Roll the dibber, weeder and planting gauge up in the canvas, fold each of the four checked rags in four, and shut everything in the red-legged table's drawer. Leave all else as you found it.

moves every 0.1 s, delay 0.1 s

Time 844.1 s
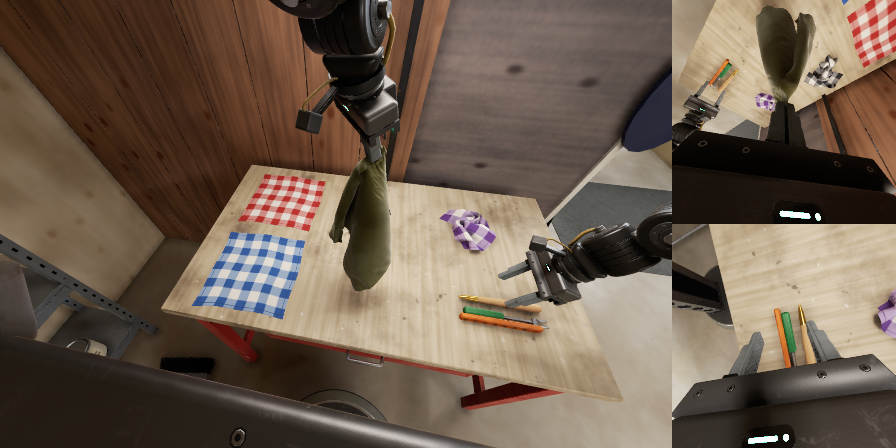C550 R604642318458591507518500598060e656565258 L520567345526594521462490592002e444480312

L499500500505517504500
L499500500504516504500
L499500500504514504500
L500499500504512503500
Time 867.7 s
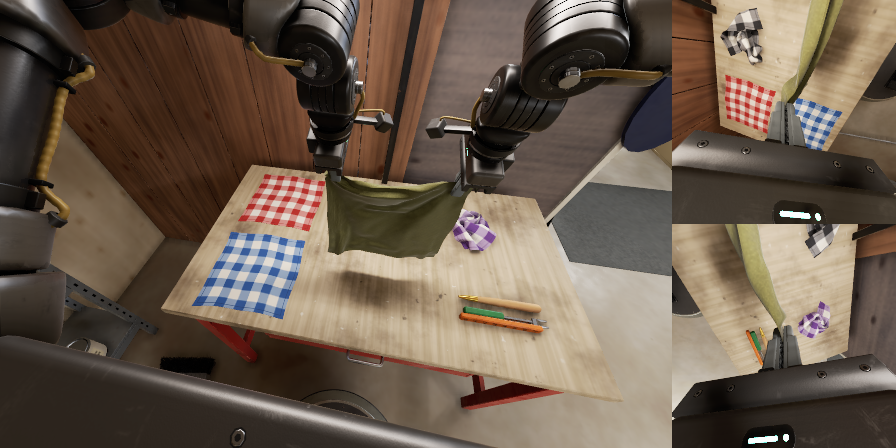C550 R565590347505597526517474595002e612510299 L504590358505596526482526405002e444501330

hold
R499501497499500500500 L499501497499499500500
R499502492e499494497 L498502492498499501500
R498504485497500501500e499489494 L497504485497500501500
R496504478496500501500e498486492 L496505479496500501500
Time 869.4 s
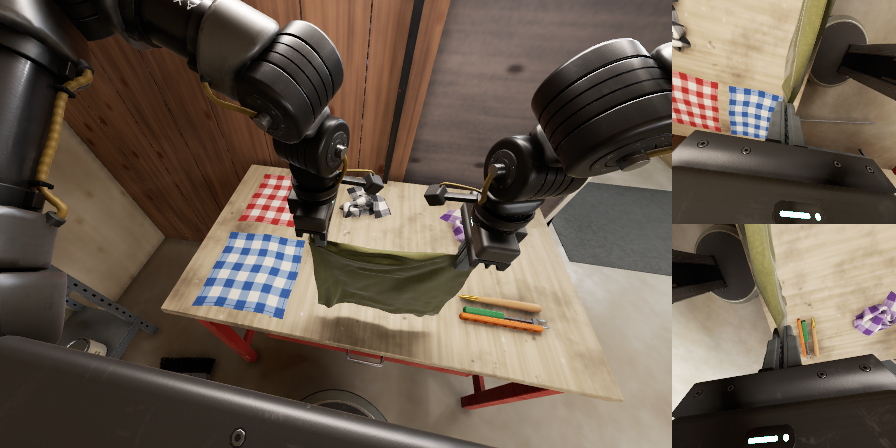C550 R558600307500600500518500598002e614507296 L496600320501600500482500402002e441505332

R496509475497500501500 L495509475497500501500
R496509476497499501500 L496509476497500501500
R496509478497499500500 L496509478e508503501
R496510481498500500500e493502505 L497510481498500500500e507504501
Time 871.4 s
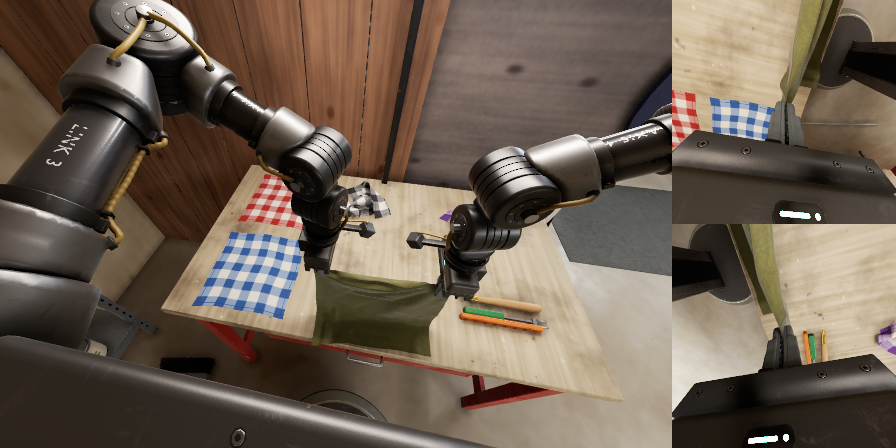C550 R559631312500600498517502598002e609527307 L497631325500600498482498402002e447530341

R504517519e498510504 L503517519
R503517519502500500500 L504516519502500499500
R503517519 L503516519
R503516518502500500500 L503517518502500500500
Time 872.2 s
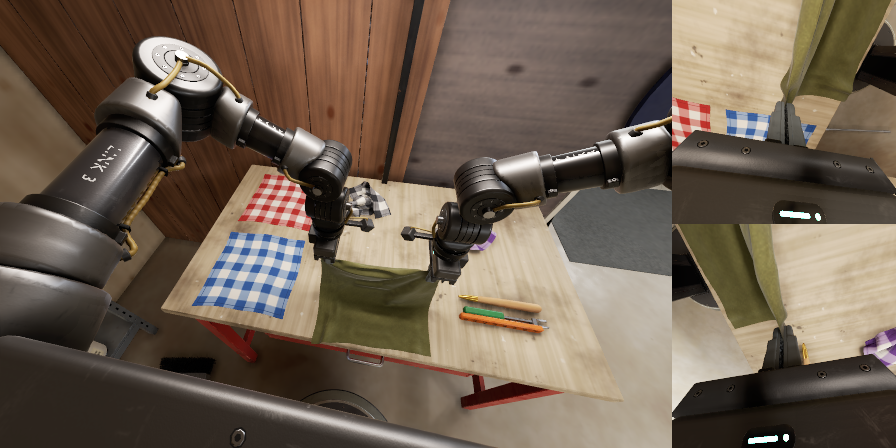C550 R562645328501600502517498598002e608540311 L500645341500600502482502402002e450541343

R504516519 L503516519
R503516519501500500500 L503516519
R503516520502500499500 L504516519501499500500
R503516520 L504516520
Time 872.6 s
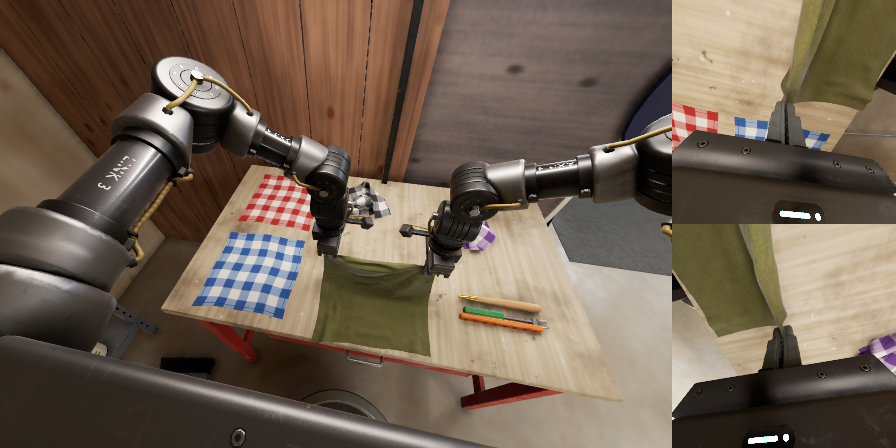C550 R564652336500600504517496598002e607546312 L501652349501600504482504402002e452546343

R504516520 L504516520502500500500
R504515520501500500500 L504515520
R503515519 L503515519e509511499
R503516519502500500500 L503515519501500499500e509511499
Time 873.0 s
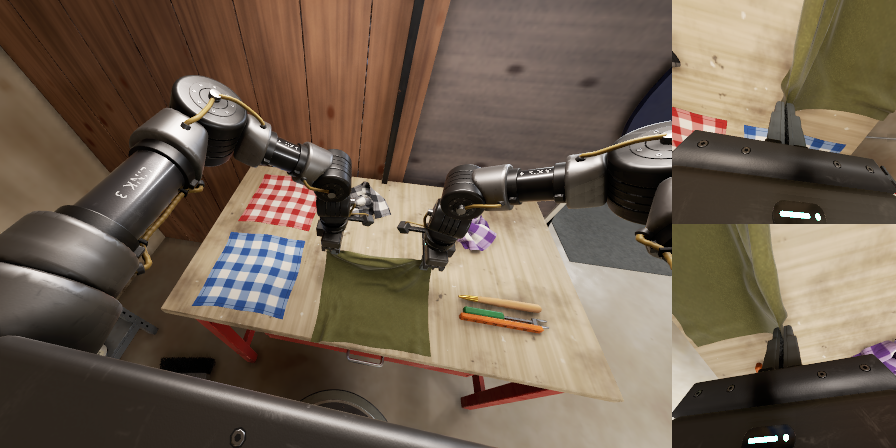C550 R565659344501600505517495598002e603552313 L503658357501600505482505402002e455552342

R503516519e493516502 L504516519502500499500
R504516520 L504516520e508519498
R504516519501500500500 L503516520e507524498
R504515520 L503515520501500500500
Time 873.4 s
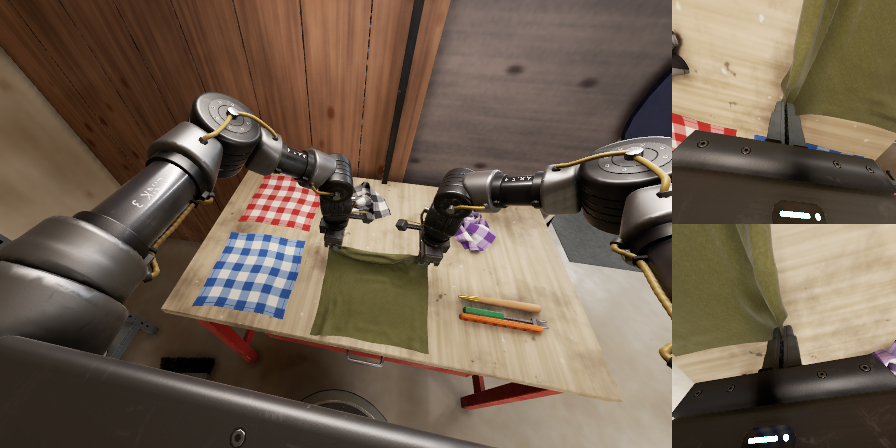C550 R567666353501600506517494598002e600558314 L504665365501600506482507402002e459559342

R503516519501500500500 L503516519
R503515519502500499500 L503516518502500500500
R503514517 L504514518
R503513516 L504513516e512520493
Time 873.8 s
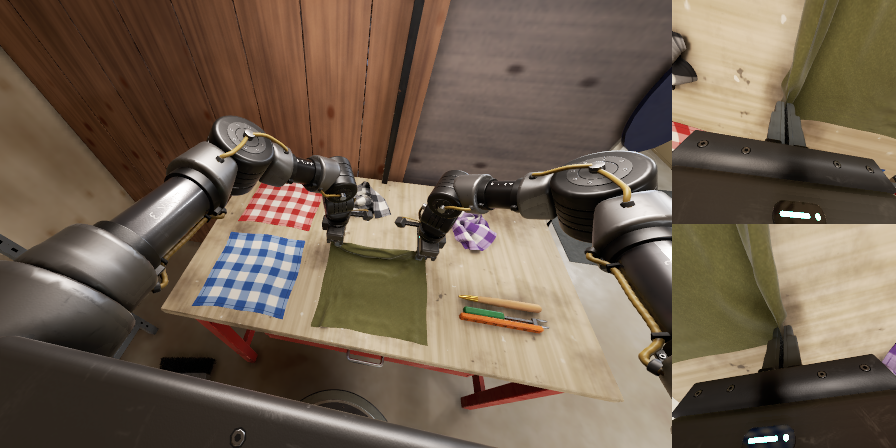C550 R568672360502600508517492598002e594565315 L506672373501600508482508402002e464566339

R502511513e490516499 L502511512
R502509509e493514499 L501510509
R501506505e496510499 L501506506
R500503503e497505499 L501503503
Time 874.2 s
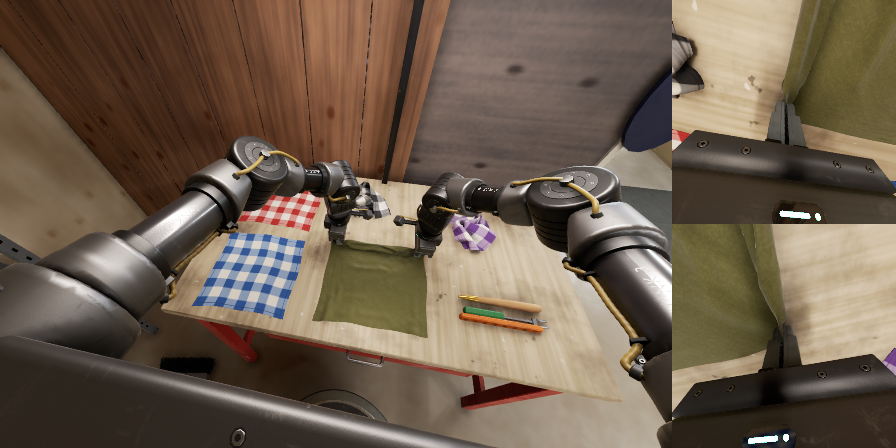C550 R569676365502600508517492598002e590570315 L507676378502600508482508402002e468572337

R500501501e499502499
hold
hold
hold
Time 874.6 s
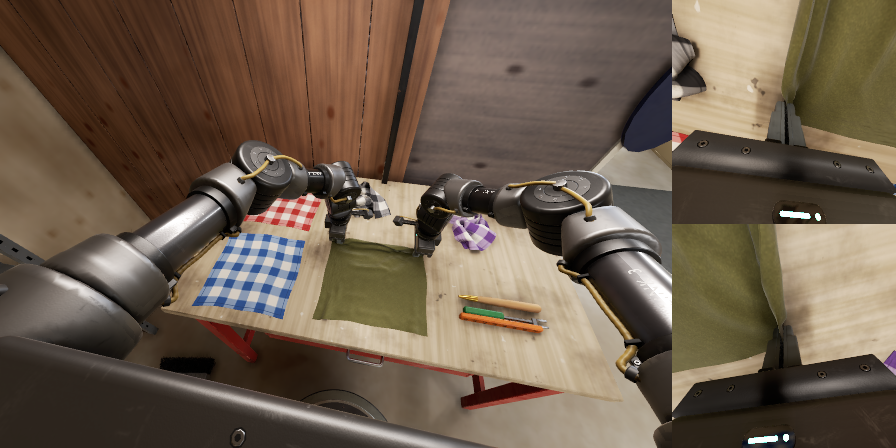C550 R569677366502600508517491598002e590571315 L507677379502600508482509402002e469572337

R500503500498500501500 L500503500498500500500
R500505500497500501500 L500505500497500500500
R500505500 L501506500e508512495
R500505501499500500512 L501507500499500500512e505512495
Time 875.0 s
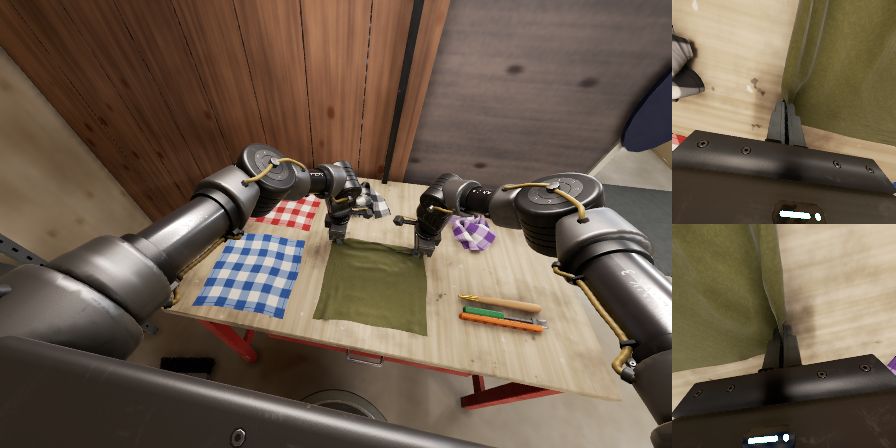C550 R569678366501600506517494598002e588572316 L507677379502600506482506402002e471575336

R500504503 L500507501
R501503505499500500519 L500505505499500501519
R502501506 L501502506
R501501504500500500507 L501500504500500500507
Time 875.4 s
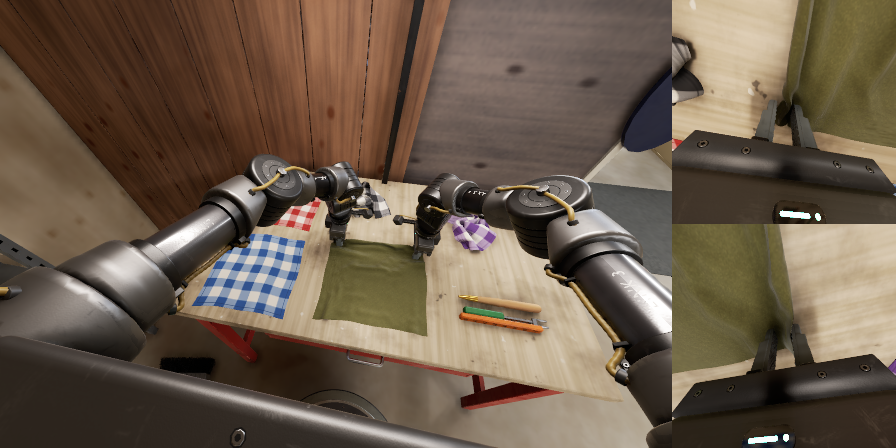C550 R569679367501600505517495598021e585574316 L507679380501600505482505402021e475578333

R501501504 L501500504
R500501505501500500507 L501500505501500500507
R500501505 L501500505
R501501505500500500505 L501501504500500500505
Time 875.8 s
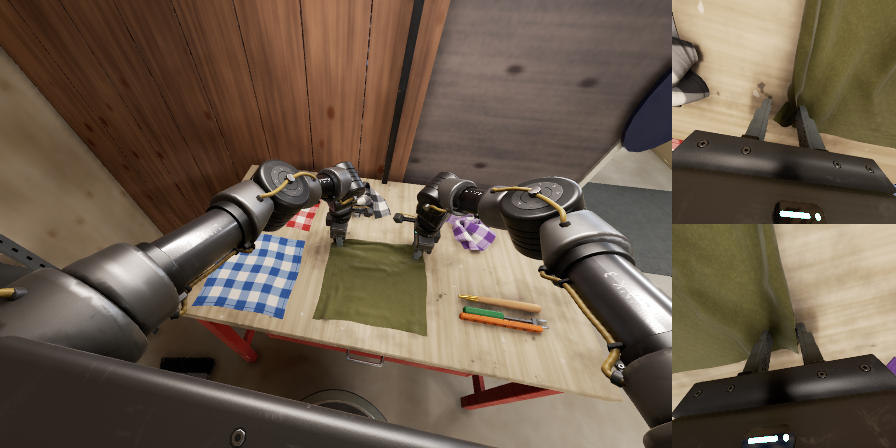C550 R569679369501600505517495598035e584574316 L508679382501600505482506402035e477579332

R501501504 L501500504
R501501504 L501500503
L500500503
hold
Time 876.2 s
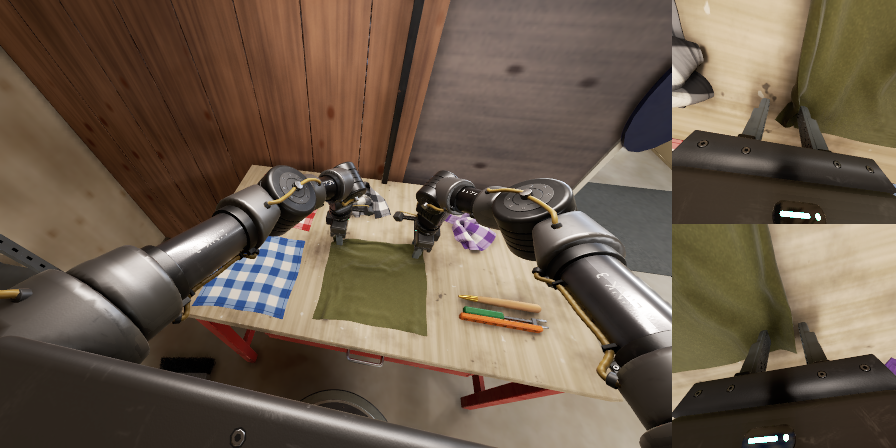C550 R570679370501600505517495598040e581575316 L508679383501600505482505402040e479580330

hold
hold
R500499500 L500498500
R500496500501500500503 L500495500
R500490500e511494500 L500490499
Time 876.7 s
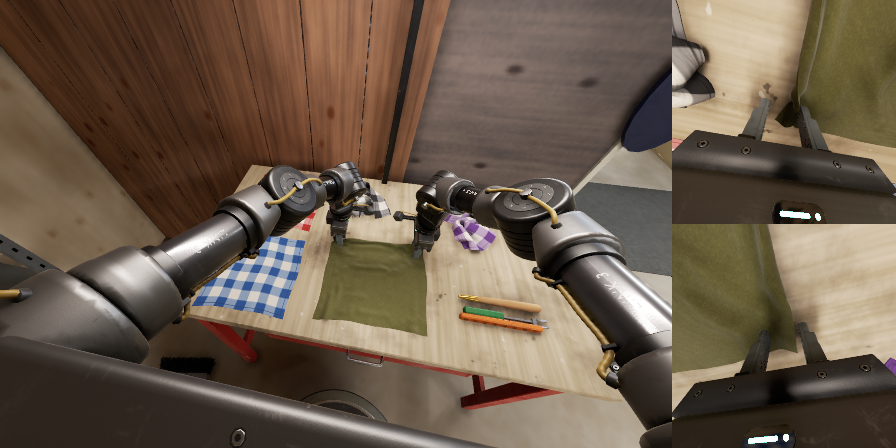C550 R570678370501600505517495598043e582574316 L508678383501600505482505402040e478579331

R501485498 L499486498501500500500
R504482494501500500500 L498482498501499499500
R507482489501500500509 L498482498501500498497
R515484483500500500500 L497485497500500498500
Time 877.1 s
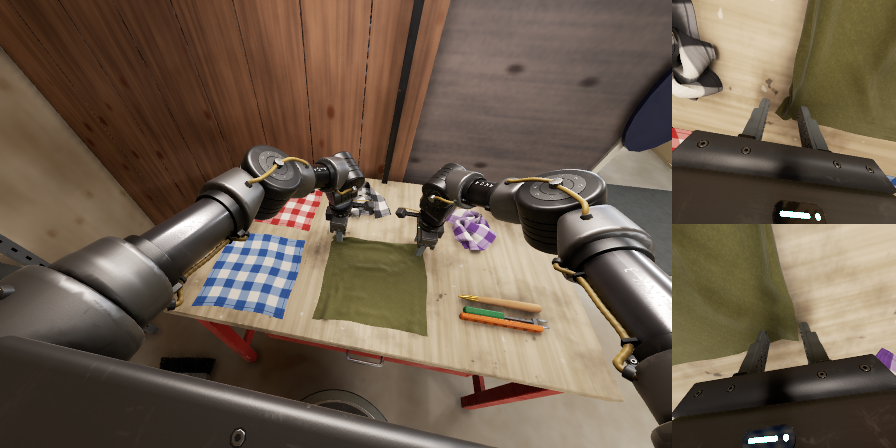C550 R571671368501600507517493598052e591569315 L507671383502600507482507402040e470572336

R521488476499500500507 L496488497500500497500
R527491471498500500500 L495490497500500496500
R529493467498500500508 L495492497499500496500
R530493466498500500500 L494494497499500496500
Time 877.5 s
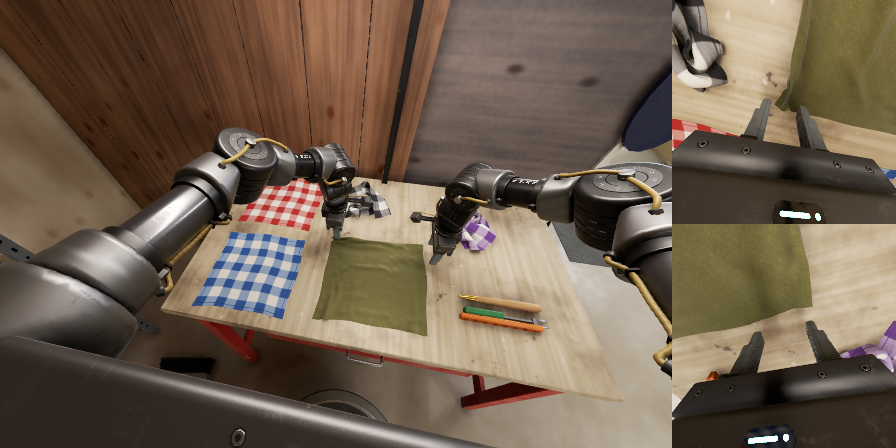C550 R581667357501600505517495598067e608563310 L505667381507600507483508402037e461567340

R531494465498500501507e540488480 L494493497500500496496
R532494465498500501500 L494493497500500496500
R532493465498500501508 L495493497499500495500
R532494464498500500500 L494494497499501495500
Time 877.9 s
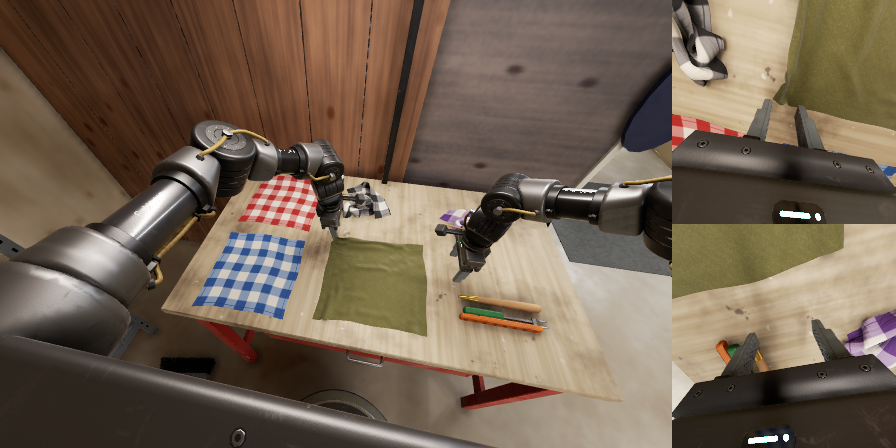C550 R594665343500600503517497598082e625559301 L503665380513599506483508402033e452566342

R531496465498500500505 L494494497500501496497
R529498465498500500500 L495495497500500497500
R527501465 L497497498500500497500
R524504467 L498498499
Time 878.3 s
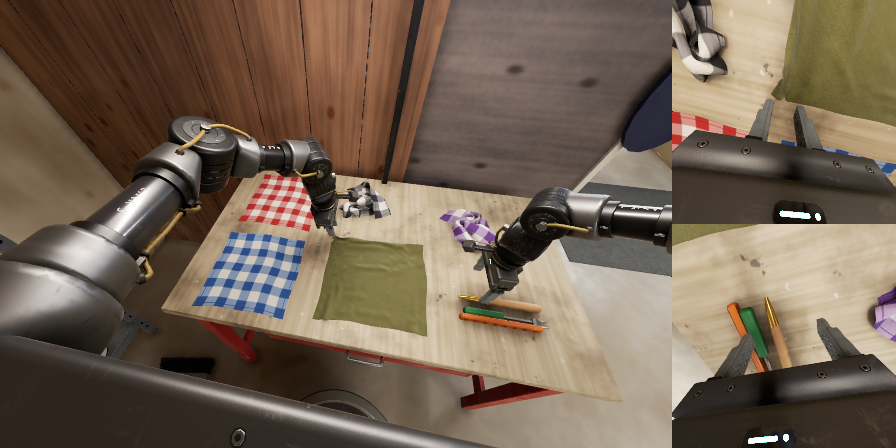C550 R607664328500600501517499598087e638557290 L501662379518598506483509402030e445564343

R520506472499500500500e519499478
R513506480e511499487
R508504488499500500503
R503502494
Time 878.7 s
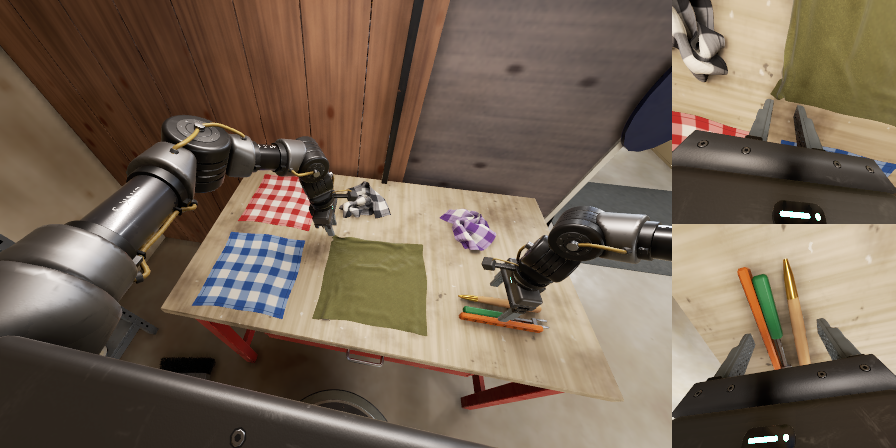C550 R613665319500600500517500598087e643557283 L501662379519598506483509402030e444564343

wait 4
R500500500
hold
hold
R501502499
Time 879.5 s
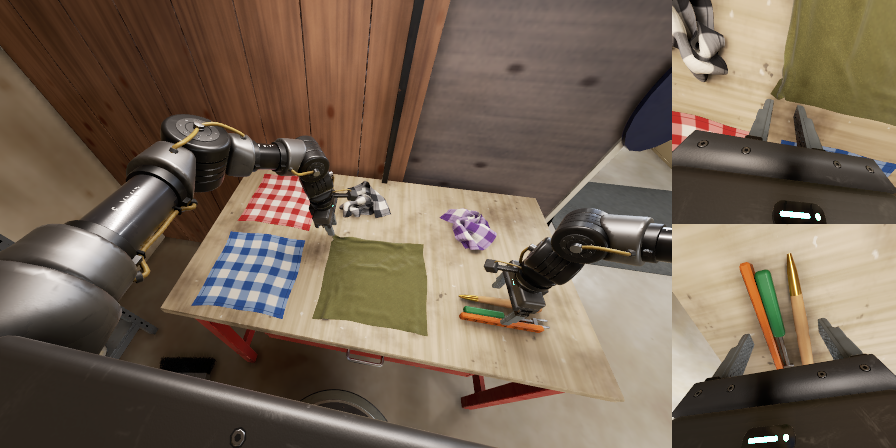C550 R613665319500600500517500598090e644557283 L501662379519598506483509402030e444564343

R502504499
R502507499
R503510499501500500497e501510497
R503513499e500512498
